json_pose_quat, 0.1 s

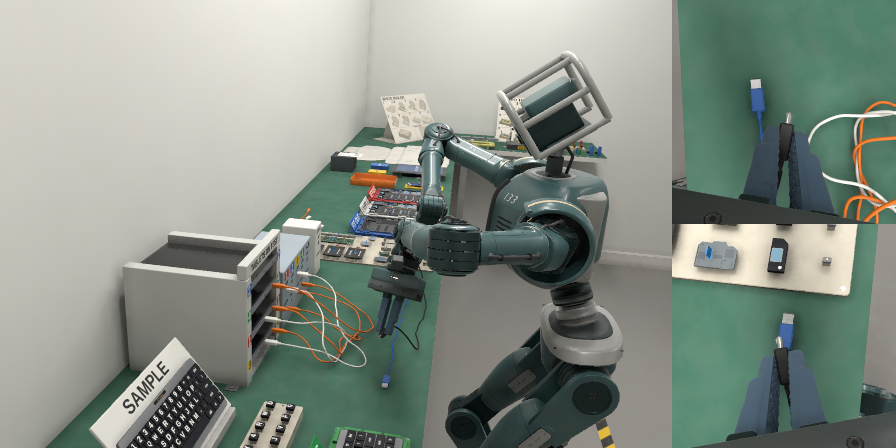R 338 -200 899, 16 -47 -87, -94 -34 1, 10. L 365 290 918, 16 48 -86, 95 -32 0, 10. Base. Camera 253 1491 1544, 18 -93 -31, -98 -20 4
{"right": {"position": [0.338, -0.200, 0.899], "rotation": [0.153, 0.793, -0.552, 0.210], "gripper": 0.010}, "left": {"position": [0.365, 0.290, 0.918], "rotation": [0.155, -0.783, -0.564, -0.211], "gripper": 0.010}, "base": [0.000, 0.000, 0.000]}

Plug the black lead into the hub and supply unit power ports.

{"right": {"position": [0.360, -0.203, 0.911], "rotation": [0.140, 0.825, -0.502, 0.219], "gripper": 0.000}, "left": {"position": [0.387, 0.246, 0.928], "rotation": [0.141, -0.819, -0.511, -0.220], "gripper": 0.000}}
